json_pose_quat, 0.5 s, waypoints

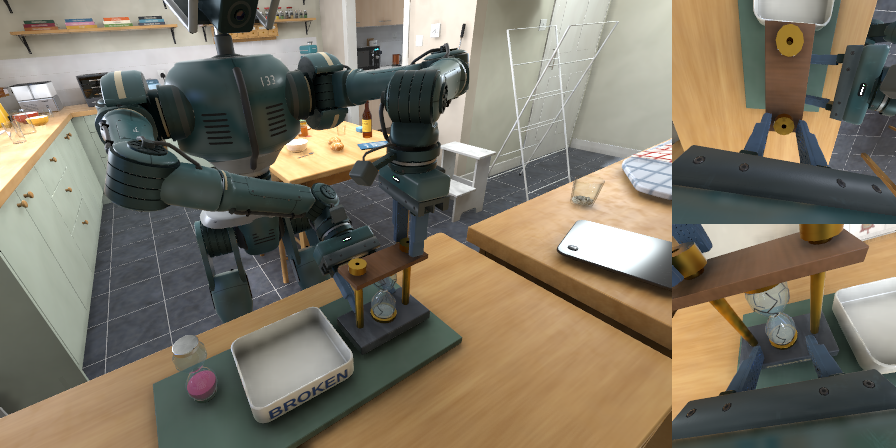R 501 91 47, 83 8 -55, 9 -100 0, 60. L 527 140 160, -1 0 -100, -100 8 0, 35. Base. Camera 875 -125 437, -80 34 -49, 42 90 -7
{"right": {"position": [0.501, 0.091, 0.047], "rotation": [0.023, -0.878, -0.041, -0.476], "gripper": 0.060}, "left": {"position": [0.527, 0.140, 0.160], "rotation": [0.003, 0.679, -0.734, -0.001], "gripper": 0.035}, "base": [0.000, 0.000, 0.000]}

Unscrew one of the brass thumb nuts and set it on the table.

{"right": {"position": [0.500, 0.090, 0.040], "rotation": [0.025, -0.883, -0.039, -0.468]}, "left": {"position": [0.528, 0.140, 0.159], "rotation": [0.005, 0.154, -0.988, 0.001]}}
